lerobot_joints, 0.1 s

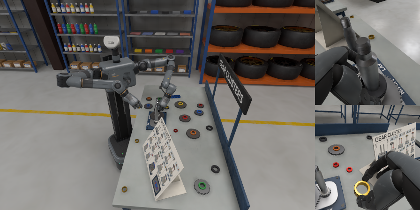R joints 95 77 -86 133 75 -44 82, 505 -16 1121, -16 38 -91, 97 25 -6, 16, tips 18 23 123, 25 68 125, 6 45 63, -14 43 56. L joints 25 93 -38 130 112 -41 -3, 427 200 961, -33 -29 -90, -74 67 6, 34, tips 17 -11 124, 26 -77 125, 6 -45 64, -14 -43 56. Torso joints 690. Base. Camera 1484 -409 1881, -71 40 -58, 50 87 0
{"right_j1.pos": 95.0, "right_j2.pos": 76.5, "right_j3.pos": -86.4, "right_j4.pos": 133.4, "right_j5.pos": 75.2, "right_j6.pos": -44.4, "right_j7.pos": 82.2, "right_grip.pos": 17, "right_thumb_x.pos": 17.5, "right_thumb_y.pos": 23.4, "right_thumb_z.pos": 123.5, "right_index_x.pos": 25.4, "right_index_y.pos": 67.6, "right_index_z.pos": 125.1, "right_middle_x.pos": 5.6, "right_middle_y.pos": 44.8, "right_middle_z.pos": 63.4, "right_ring_x.pos": -13.6, "right_ring_y.pos": 42.8, "right_ring_z.pos": 56.0, "left_j1.pos": 24.6, "left_j2.pos": 93.4, "left_j3.pos": -38.4, "left_j4.pos": 129.6, "left_j5.pos": 112.1, "left_j6.pos": -41.4, "left_j7.pos": -2.7, "left_grip.pos": 35, "left_thumb_x.pos": 16.9, "left_thumb_y.pos": -10.7, "left_thumb_z.pos": 123.6, "left_index_x.pos": 26.2, "left_index_y.pos": -76.6, "left_index_z.pos": 124.7, "left_middle_x.pos": 5.6, "left_middle_y.pos": -44.8, "left_middle_z.pos": 63.6, "left_ring_x.pos": -13.6, "left_ring_y.pos": -42.9, "left_ring_z.pos": 56.0, "t1.pos": 689.7, "forward.pos": 0.0, "left.pos": 0.0, "turn_left.pos": 0.0}

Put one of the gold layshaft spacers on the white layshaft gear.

{"right_j1.pos": 95.0, "right_j2.pos": 76.6, "right_j3.pos": -86.4, "right_j4.pos": 133.5, "right_j5.pos": 75.3, "right_j6.pos": -44.4, "right_j7.pos": 82.1, "right_grip.pos": 1, "right_thumb_x.pos": 19.3, "right_thumb_y.pos": 32.5, "right_thumb_z.pos": 122.4, "right_index_x.pos": 24.4, "right_index_y.pos": 58.2, "right_index_z.pos": 122.9, "right_middle_x.pos": 5.6, "right_middle_y.pos": 44.8, "right_middle_z.pos": 63.3, "right_ring_x.pos": -13.4, "right_ring_y.pos": 42.4, "right_ring_z.pos": 56.2, "left_j1.pos": 23.3, "left_j2.pos": 90.2, "left_j3.pos": -41.1, "left_j4.pos": 128.0, "left_j5.pos": 107.6, "left_j6.pos": -39.9, "left_j7.pos": -3.1, "left_grip.pos": 19, "left_thumb_x.pos": 20.1, "left_thumb_y.pos": -31.4, "left_thumb_z.pos": 121.4, "left_index_x.pos": 24.3, "left_index_y.pos": -56.8, "left_index_z.pos": 120.5, "left_middle_x.pos": 5.6, "left_middle_y.pos": -44.9, "left_middle_z.pos": 63.6, "left_ring_x.pos": -13.5, "left_ring_y.pos": -43.0, "left_ring_z.pos": 55.9, "t1.pos": 689.8, "forward.pos": -0.2, "left.pos": 0.0, "turn_left.pos": 0.0}
